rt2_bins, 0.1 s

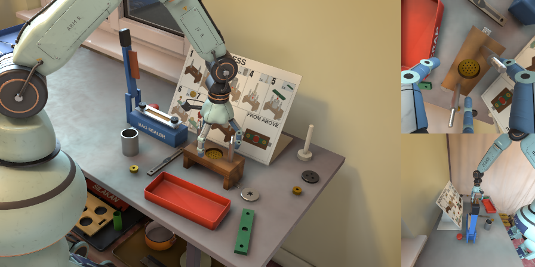R 382 -271 856, -1 0 -100, 100 1 -1, 113, tips 0 -66 146, 55 32 147, -55 32 147. Base. Camera -452 -803 1586, 67 47 -58, 60 -80 5

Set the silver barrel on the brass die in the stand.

0 128 128 134 128 128 128 83 128 130 128 125 126 128 131 126 128 128 128 128
